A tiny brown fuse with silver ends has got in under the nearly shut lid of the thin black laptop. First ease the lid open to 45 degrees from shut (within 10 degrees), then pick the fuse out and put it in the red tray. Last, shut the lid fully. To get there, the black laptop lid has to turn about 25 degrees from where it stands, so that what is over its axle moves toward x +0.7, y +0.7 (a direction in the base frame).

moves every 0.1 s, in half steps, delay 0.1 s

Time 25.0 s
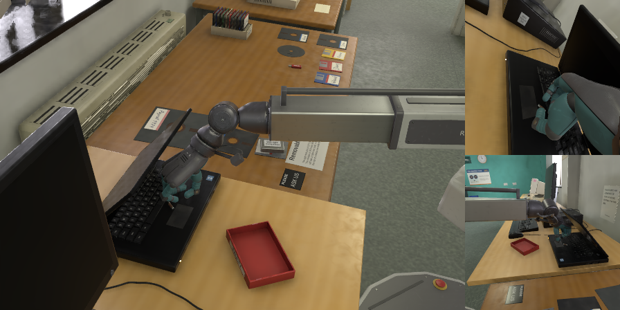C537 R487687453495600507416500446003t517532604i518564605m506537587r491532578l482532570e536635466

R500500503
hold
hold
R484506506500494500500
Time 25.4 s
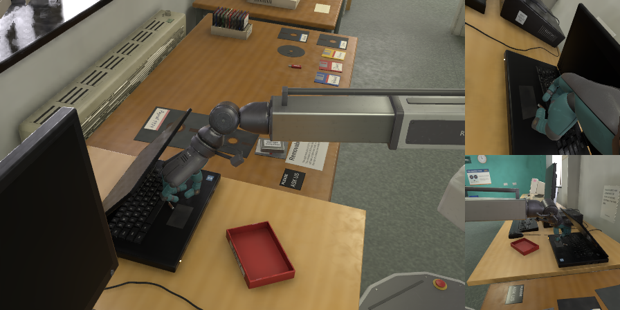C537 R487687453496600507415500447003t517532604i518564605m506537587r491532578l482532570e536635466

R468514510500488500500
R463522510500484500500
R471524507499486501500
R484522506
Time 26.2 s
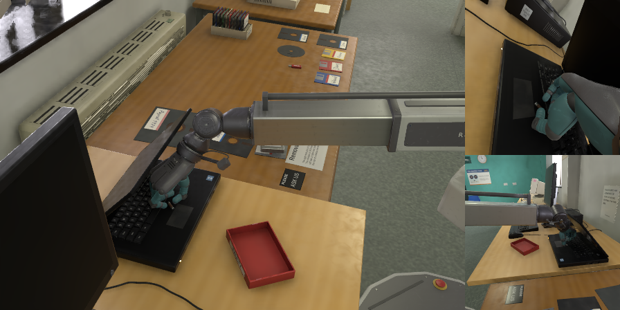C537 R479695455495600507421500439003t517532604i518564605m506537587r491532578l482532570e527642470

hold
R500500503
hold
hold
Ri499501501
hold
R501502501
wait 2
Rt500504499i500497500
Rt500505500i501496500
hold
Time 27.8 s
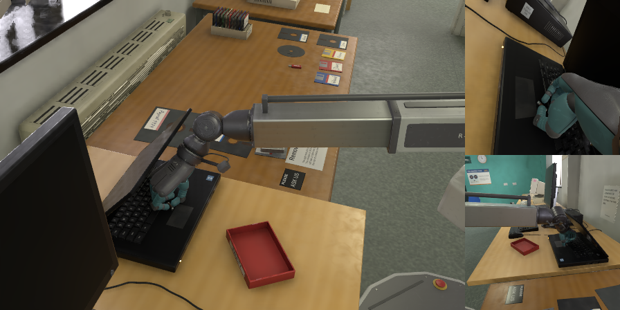C537 R479696455495600507421500439000t517537604i519558604m506536587r491532578l482532570e527643470

Rt500503500i501496499
R500500503t500503500
R501502501t500500499i500499500
Rt500502498i500498498m500499497r500499497l501500499
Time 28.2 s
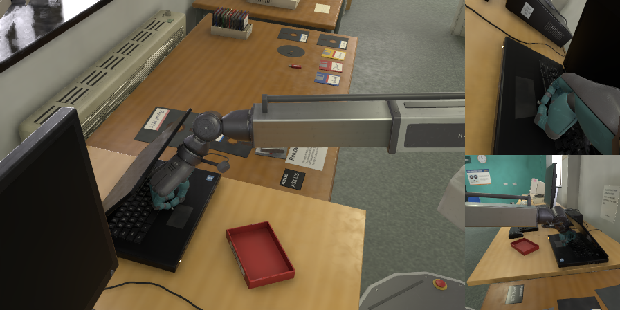C537 R479696455495600507421500439000t517539604i520554603m506536587r491532578l482532570e527643470

Rt501502498i500497498m500498496r500499496l501499496
R500502503t501504498m500498496
Rm500498496r500499496l502499496
Ri501497499m500498496r500499496l502500496
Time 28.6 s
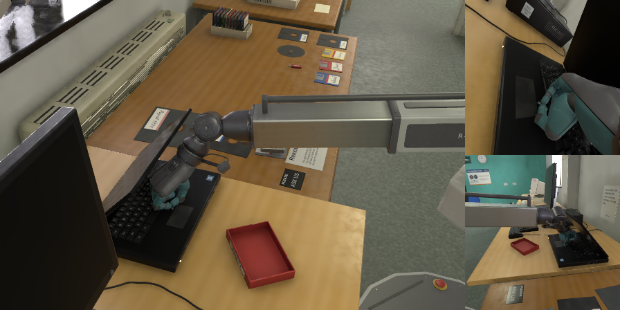C537 R479696455495600507421500439000t518539603i520554602m506534583r491531575l483531566e527643470

R501502501m500498496r500499496l501500496
Rm500499496r500499496l501500497
Rm501499496r500499496l500500497
Rm501499496r500499496
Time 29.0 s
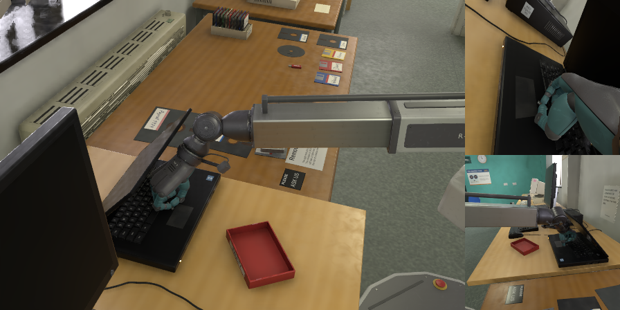C537 R479696455495600507421500439000t518539603i520553602m507532577r492529570l483531560e527643470

hold
Rm500500497r500500496l500500499
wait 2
R501492501
R503484500t501503499m500500499r500500497
R514474498
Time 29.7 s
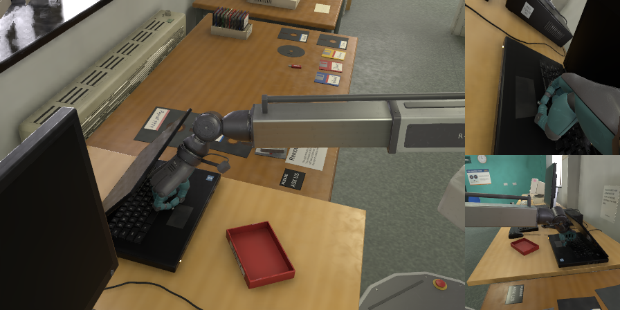C537 R479695455495600507421500439000t518539603i520553603m507532574r492529567l483531559e527642469

R530466494t501504499i500496498
R540466493
R539470492
R524482494
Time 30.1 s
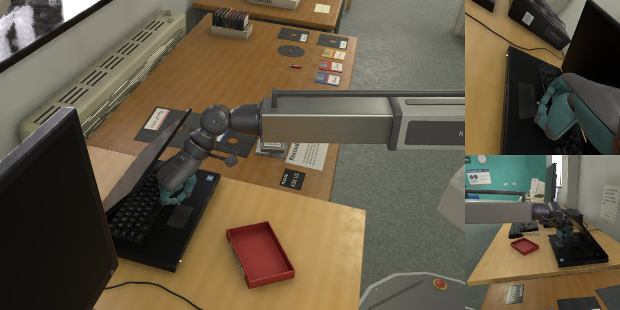C537 R484690454495600507421500439000t518539604i520553603m507532573r492529566l483531558e532637468

hold
hold
R500500503
hold
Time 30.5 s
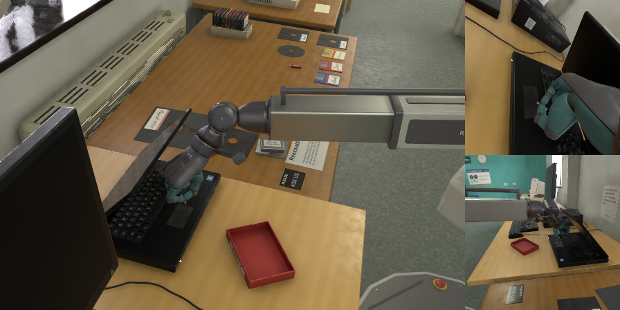C537 R487688453495600507421500439000t518539604i520553603m507532573r492529566l483531558e535635467

hold
R517486498499506501500
R534474493499516501500
R549468485497526500500
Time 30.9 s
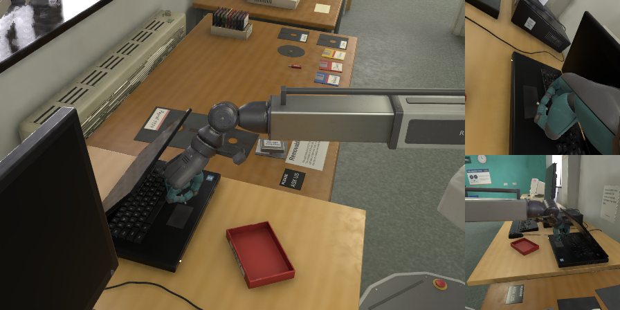C537 R490686452494600507419499441000t518539604i520553603m507532573r492529566l483531558e539633466

R555470479497532500500
R552478476497536500500
R543488476497536500500
R541496476497538500500
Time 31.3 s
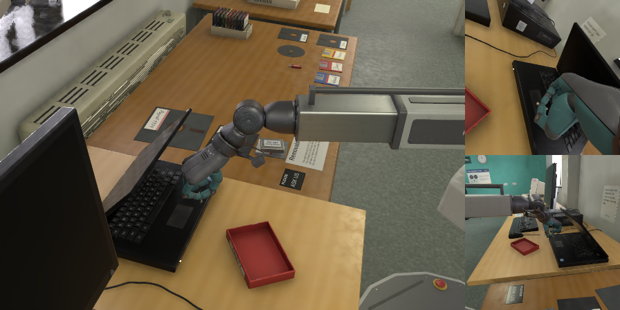C537 R500681447496600506408499462000t518539604i520553603m507532573r492529566l483531558e553630457

R539498475497538500500
R539498475497538500500
R539500475496536498500
R538500476496538498500
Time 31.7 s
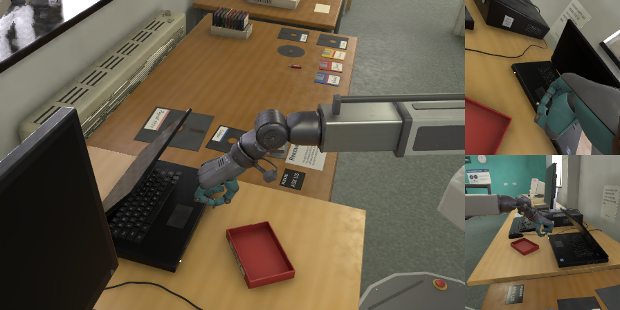C537 R508681442497600505401498488000t518539604i520553603m507532573r492529566l483531558e563630447

R538500476497538500500
R539498475497538500500
R541498476497538500500
R539498475497538500500
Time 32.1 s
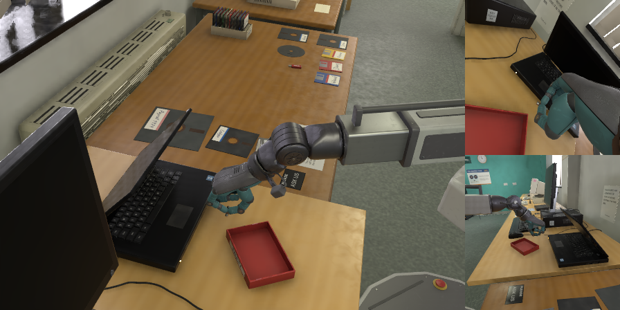C537 R516681436499600503401498515000t518539604i520553603m507532573r492529566l483531558e571629437

R539500475496538498500
R539504475496538498500
R542510475497536500500
R543528473499530499500
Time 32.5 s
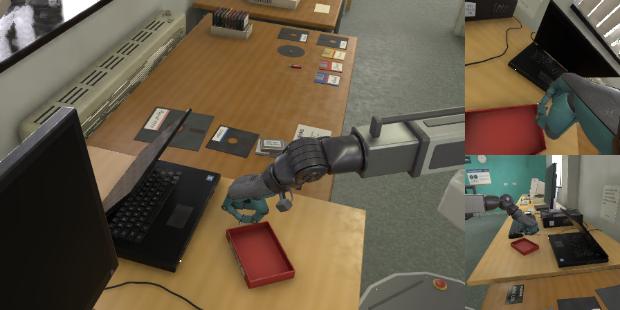C537 R524682430499600501409499542000t518539604i520553603m507532573r492529566l483531558e577630427

R544546471499520499500
R533548477499512499500
R523538487
R512520495
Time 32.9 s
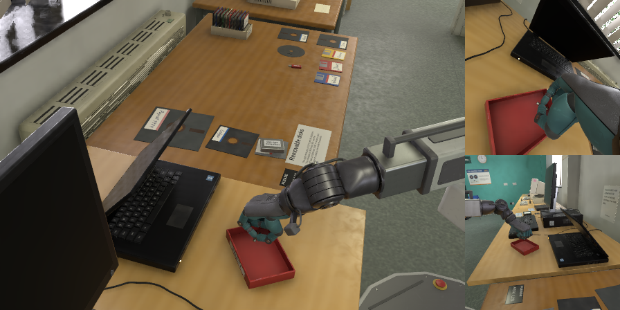C537 R532690425499600500415499553000t518539604i520553603m507532573r492529566l483531558e582637421

hold
hold
Rt500505497l501500501
R500500503
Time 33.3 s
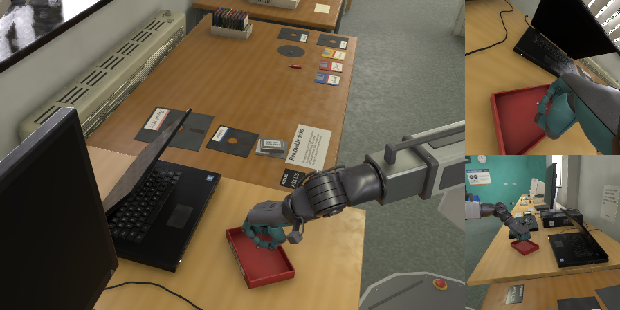C537 R533692424500600500415500553000t518539604i520553603m507532573r492529566l483531558e582638420

R500512503
R500526503
R500534503
R501534501
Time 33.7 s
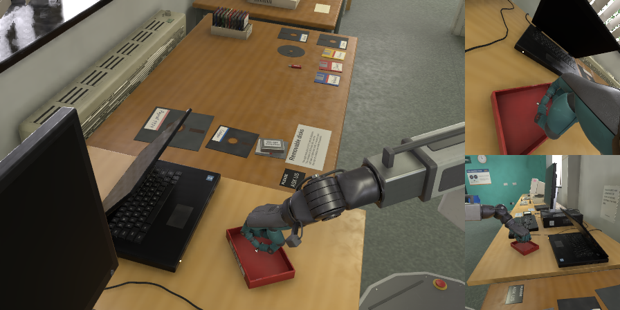C537 R533696424500600500415500553000t518539604i520553603m507532573r492529566l483531558e582640420

R501526501
R500516503t500503498i501497498
R500508503t500501499i500499499r500500499l500500501
Rt500499500i500501500r500500501l500501500
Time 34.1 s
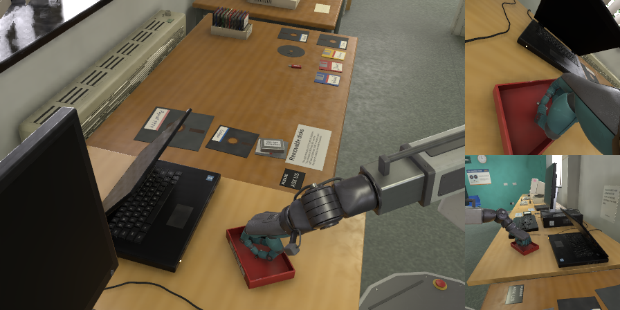C537 R533701424500600500415500553000t518539604i520553603m507532573r492529566l483531558e582645420

R501500501r499500500l501500500
Rt500499500r500500499l501500500
Rt500498501i499502501r500500499
Rt500496500i499504501
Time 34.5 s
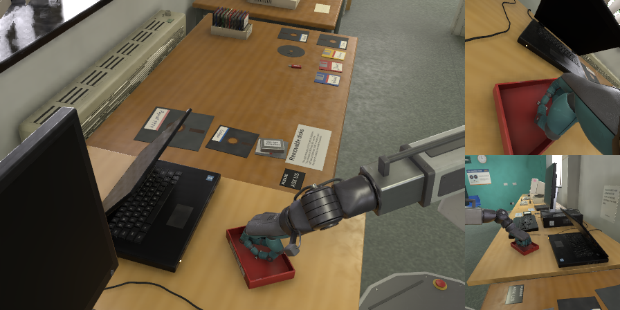C537 R533701424500600500415500553000t518538604i520554603m507532573r492529566l483531558e582645420

Rt500493501i498510502m500501503r500500503l500500504
Rt500494500m500502507r500501507l500499505
Rt500497500i499505501m500501506l499501509
R500492503m500501503r499502506l500501506
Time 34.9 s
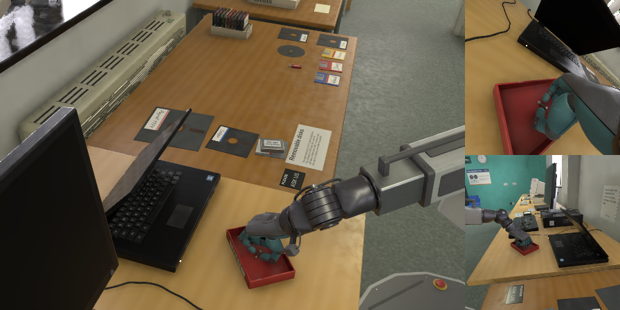C537 R533701424500600500415500553002t518532605i518563605m507534578r492529572l483530563e582645420

R500474503t500497499i500504500m499501506r499502504l500502506
R498450504500498500500t499493501i499507501r499501503l500501504
R490428510500496503500t499491500i499509500r500501503l500501504
R478416518501494504500t499490502i499510500m500501503
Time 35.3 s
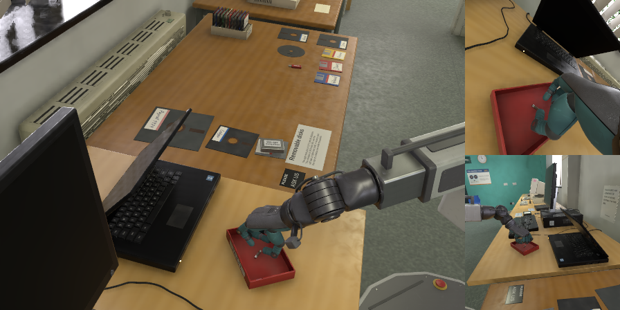C537 R532692425499600500415499552011t517526605i518569605m506534584r491531577l482532569e582638421

R463412531501490504500t498489502i498511500m500501502
R452414539503488506500t498488506i498511506
R446414545503486506500t498488511i498511511m500501502
R446414542504486507500t499489513i499511515m500501501
